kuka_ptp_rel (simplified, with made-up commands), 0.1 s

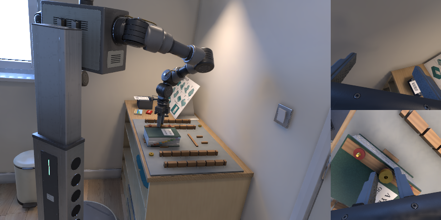R joints 74 41 -121 113 -54 -26 -116, 370 -287 92, 0 0 -100, 100 5 0, 33. L joints 26 -3 19 131 -31 -95 22, 584 342 434, 85 20 -49, 24 -97 2, 110. Torso joints 917. Base. Camera -857 -837 652, 87 37 -33, 43 -89 12

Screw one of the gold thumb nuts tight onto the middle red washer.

R: PTP_REL {A1 -0.03, A2 0.05, A3 0.02, A4 -0.06, A5 0.08, A6 0.04, A7 -0.36}
L: PTP_REL {A1 0.00, A2 0.02, A3 -0.03, A4 0.00, A5 -0.03, A6 -0.01, A7 0.06}
